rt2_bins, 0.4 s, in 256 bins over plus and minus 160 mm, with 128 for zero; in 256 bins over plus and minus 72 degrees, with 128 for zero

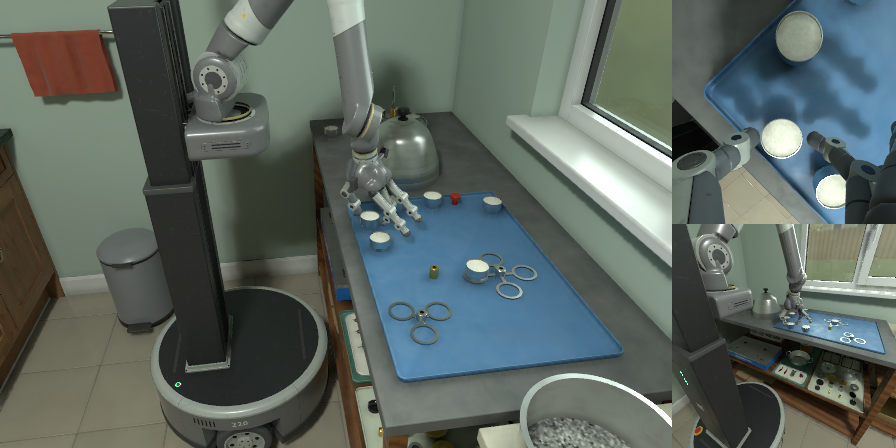R 411 -162 825, 12 12 -98, 72 -70 0, 59, tips 0 -43 176, 30 124 157, 0 40 178, -30 124 157. Base. Camera 178 -1257 1508, 11 84 -54, 99 -14 -2

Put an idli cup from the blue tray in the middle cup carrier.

0 128 128 125 128 128 128 199 128 131 128 128 128 128 128 123 128 128 128 128 128 128 128
